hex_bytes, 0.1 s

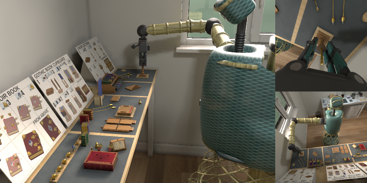R 33 551 1997, -1 100 -1, -4 1 100, 30. Base. Camera 658, 0 36 93, 100 1 0

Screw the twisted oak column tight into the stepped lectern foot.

80180280680281B59ABB1800800800
